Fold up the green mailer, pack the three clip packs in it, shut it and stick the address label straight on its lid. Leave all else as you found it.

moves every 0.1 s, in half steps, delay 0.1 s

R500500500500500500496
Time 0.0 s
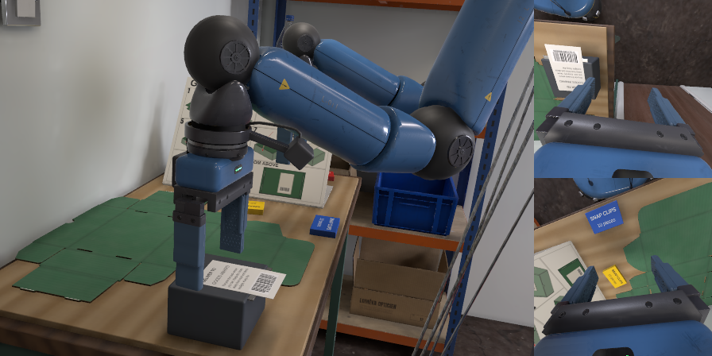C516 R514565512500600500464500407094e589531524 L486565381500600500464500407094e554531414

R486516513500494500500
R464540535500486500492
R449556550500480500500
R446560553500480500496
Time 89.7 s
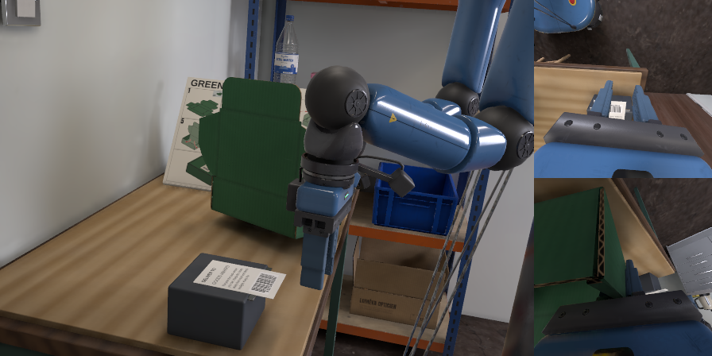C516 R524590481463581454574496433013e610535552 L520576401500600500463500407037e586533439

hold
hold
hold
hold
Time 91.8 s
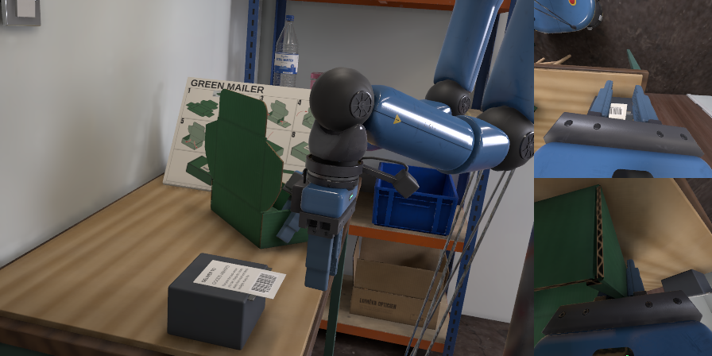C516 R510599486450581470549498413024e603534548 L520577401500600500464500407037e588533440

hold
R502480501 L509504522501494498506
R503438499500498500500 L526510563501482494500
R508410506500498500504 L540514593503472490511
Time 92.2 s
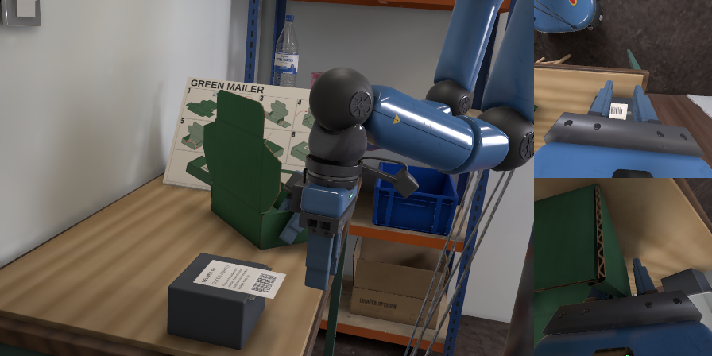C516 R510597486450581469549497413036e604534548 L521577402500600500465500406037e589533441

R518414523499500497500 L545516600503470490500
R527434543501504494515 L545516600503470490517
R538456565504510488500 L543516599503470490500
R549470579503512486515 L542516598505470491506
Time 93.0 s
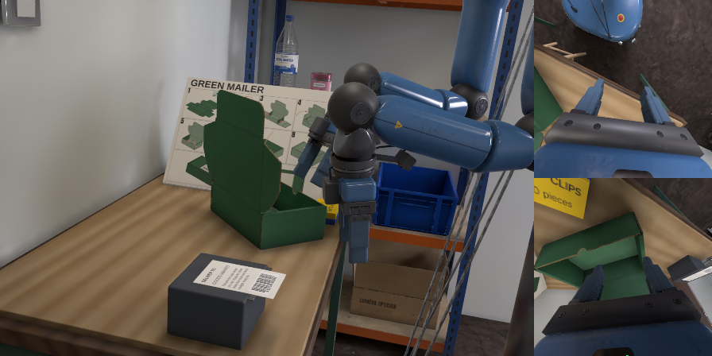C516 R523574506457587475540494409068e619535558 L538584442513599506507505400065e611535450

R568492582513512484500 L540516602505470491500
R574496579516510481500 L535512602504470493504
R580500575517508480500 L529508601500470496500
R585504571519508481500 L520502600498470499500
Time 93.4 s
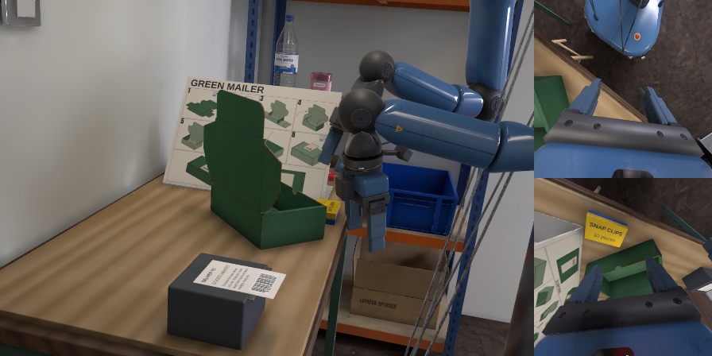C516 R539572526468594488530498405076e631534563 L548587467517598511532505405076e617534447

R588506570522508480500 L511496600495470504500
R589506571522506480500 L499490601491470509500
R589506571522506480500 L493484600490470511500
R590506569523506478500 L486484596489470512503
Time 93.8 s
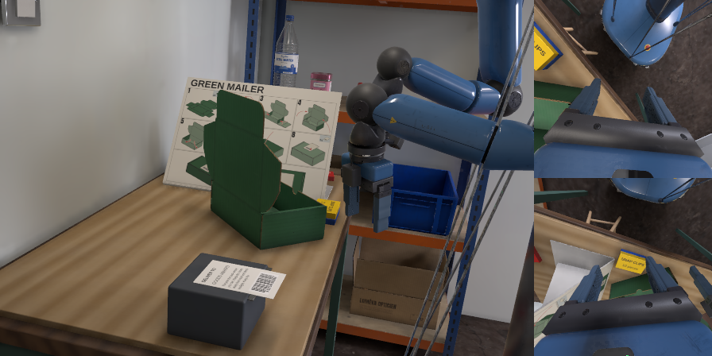C516 R558572542482598503525508404076e643530566 L552587488512599509552501415076e614534444

R590506569523506478500 L483486590489468512500
R588504570522506480500 L479492584491468509500
R589502568522506480500 L479498575493466505500
R580504566521506482500 L478504568495464504500
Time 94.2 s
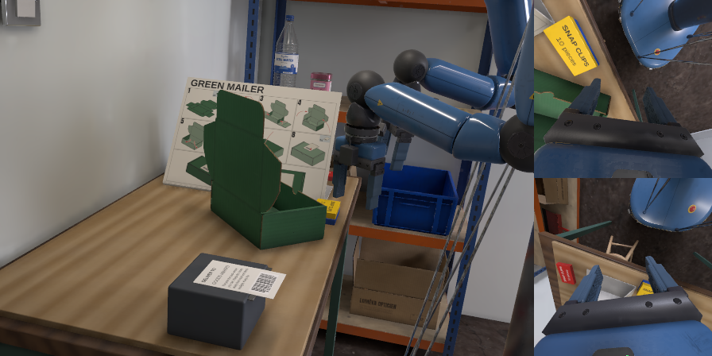C516 R578573557497598519523519405076e655525569 L548584508502600502571500429079e603535451

R567506566517506484500 L476508560499464502500
R543508565514508487500 L474512554502464501500
R520510562509510491500 L473514552502464501500
R490512558502510496500 L473516552500464500500
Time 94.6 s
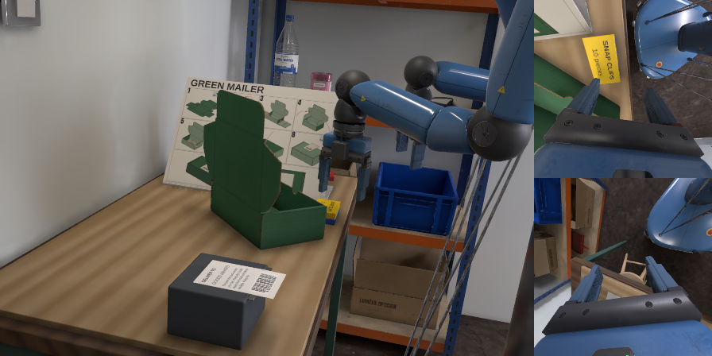C516 R593575571511594531521529407076e666520563 L543586522500600500587500451079e595534461

R461516558496510500500 L473516552500464500500
R437520560491510504500 L481512542502472501500
R422522559489510508500 L490504520502486501500
R416520558486512509500
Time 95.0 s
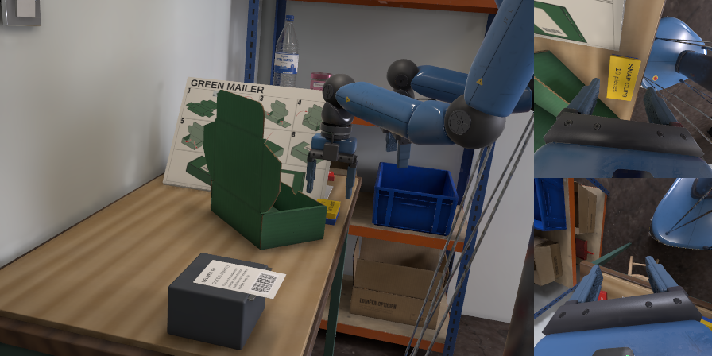C516 R586578584514595528514526404076e655526545 L538590532500600500597500475079e588531470

R417520556486512509500 L501500498
R417520556486512509500
R417520556486512511500
R415520555486510511500
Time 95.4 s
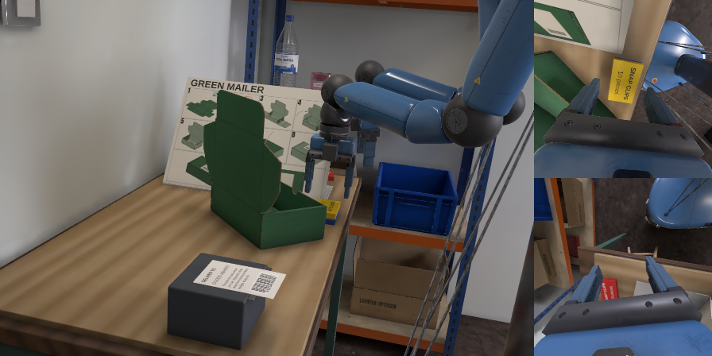C516 R570583596510598518505517402076e631533548 L538590533500600500597500476079e588531470

R415520555488510510500
R415518555488512510500
R417518556486512511500
R437514544489510508500
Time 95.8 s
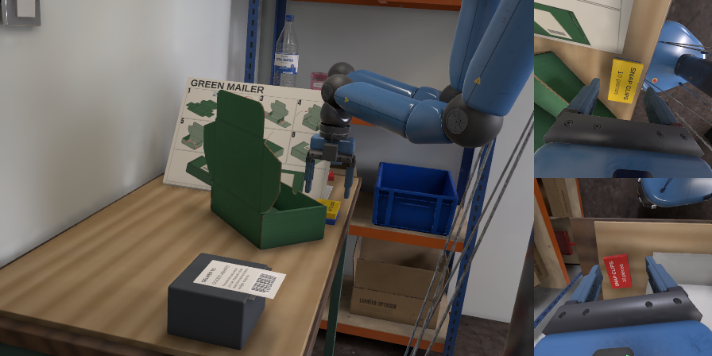C516 R549588610503600505494505400076e612535560 L538590533500600500597500476079e588531470

R470506518
R495500502499500502500
hold
hold
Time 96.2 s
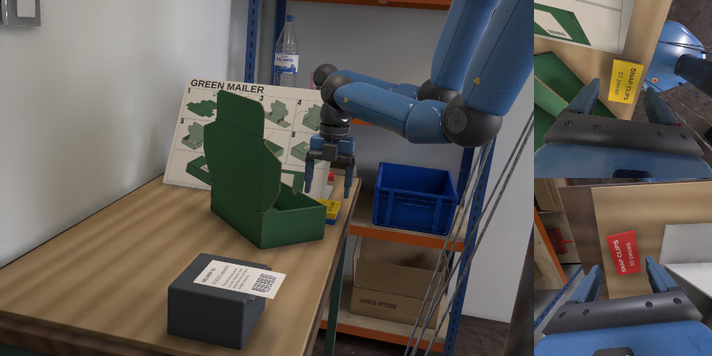C516 R541590616500600500490500401076e604534566 L538590533500600500597500476079e588531470

hold
hold
R497502501
hold
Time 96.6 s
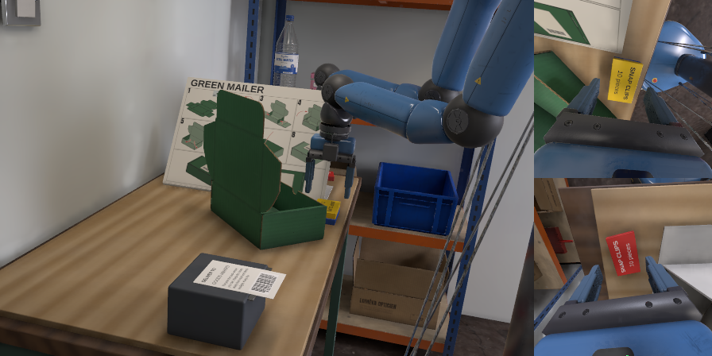C516 R541590615500600500490500400076e604534566 L538590533500600500597500476079e588531470

hold
hold
R503528495500496500500 L501530494
R505556491500490500500 L500560491
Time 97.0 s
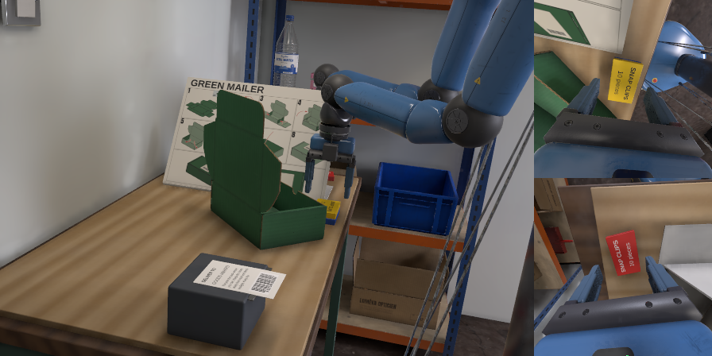C516 R541590616500600500490500400076e604534566 L538590533500600500597500476079e588531470

R503558495 L501560494
R501544498 L501544498500502500500
R502524501 L500524500
L500506500500500500500
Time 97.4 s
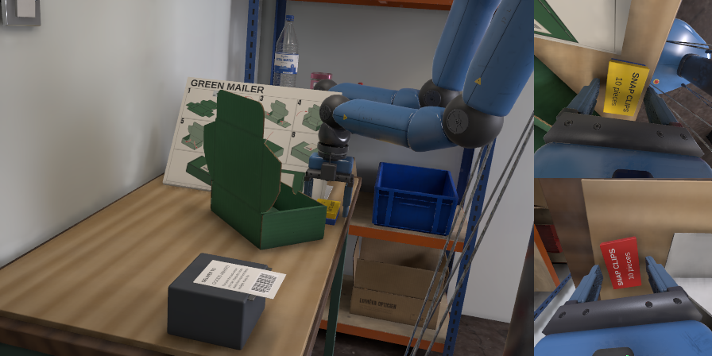C516 R541602614500600500495500400076e604534566 L538602531500600500597500476079e588531470

hold
R501498498500500500473 L501498498500500500471
hold
L500500500
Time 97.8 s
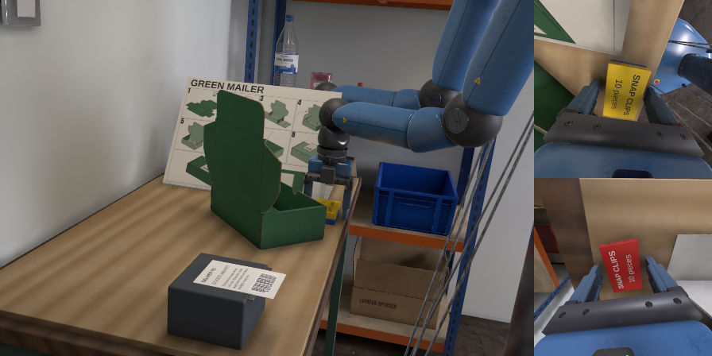C516 R542602614500600500495500400076e604534566 L538602531500600500597500476079e588531470

hold
hold
hold
R500494500 L501492498
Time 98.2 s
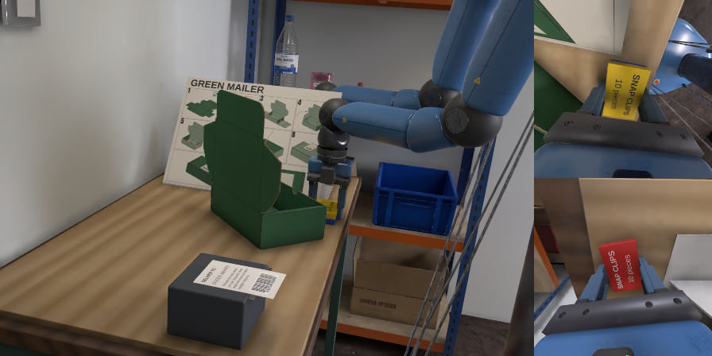C516 R541602614500600500495500400054e604534566 L538602531500600500597500476055e588531470

R504460497 L502458496500502500500
R514428491500498500500 L504424493500506500500
R541430478500492500500 L509412478500516500500
R564450463500488500500 L513418462500524500500
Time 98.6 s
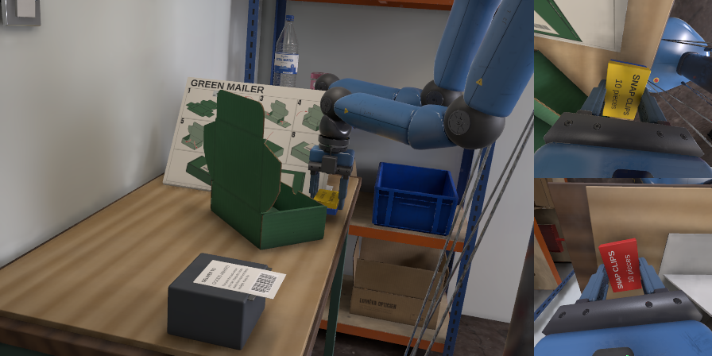C516 R543594614500600500495500400053e606534564 L538594531500600500596500474054e589532469

R574462453500488500500 L506430454500530500500
R574468444501486498500 L492444455498534499500
R558476431501484498500 L468464461498536499500
R540484419498484499500 L446484470498536499500
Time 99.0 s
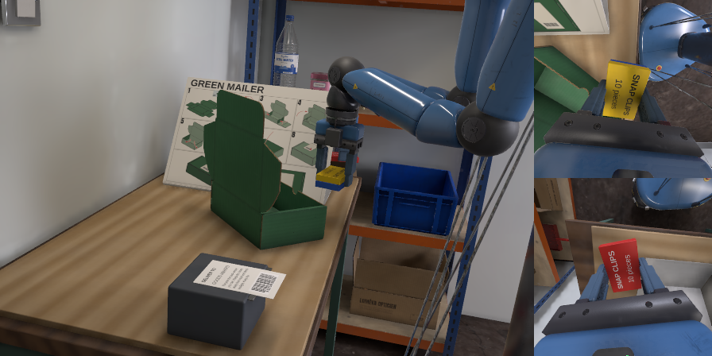C516 R557585604500600501505501400053e619535554 L539578522500600500588500453054e592533463

R531488410498484499500 L425500475500534500500
R526492406498484499500 L416508475500534500500
R529494405498486499500 L418508467500534500500
R534494405500488500500 L424506456499534502500
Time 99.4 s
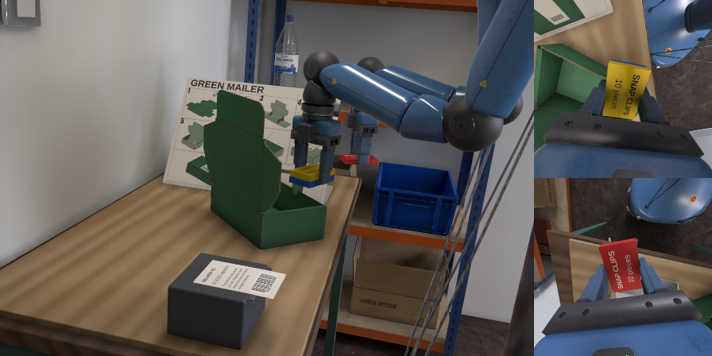C516 R565582585500600501517501401053e635533547 L524577516501600500573499432054e585532466

R536496404499488502500 L429504445499534502500
R533496411497488501500 L437500443499532502500
R520498445 L463498463501520503500
L489500487
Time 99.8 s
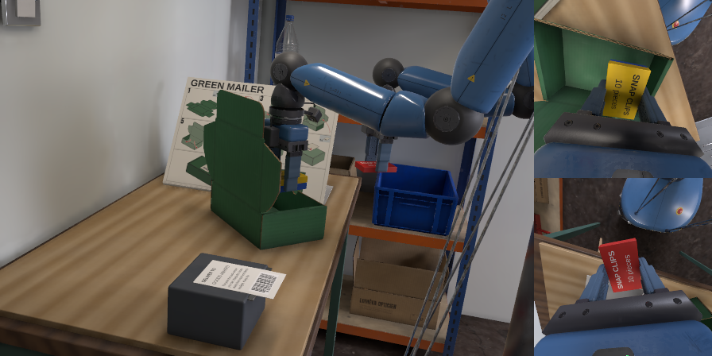C516 R572581564500600501526501403053e651528551 L508578505500600500553500415054e577529465

hold
hold
R500500500
hold
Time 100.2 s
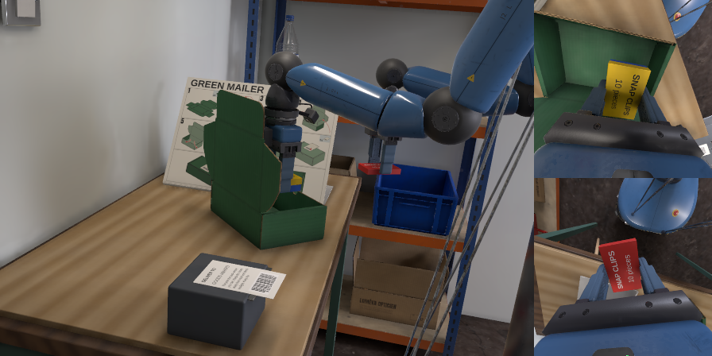C516 R573581562500600500527500404053e652528552 L507578503500600500551500414054e576529465

hold
L503498499
hold
hold
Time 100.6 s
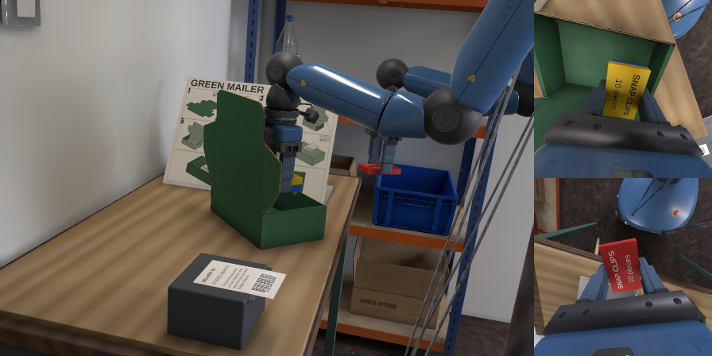C516 R573581562500600500527500404053e652528552 L507578503500600500551500414054e577529465

hold
L500536500
L498574499501502498500
L499584497
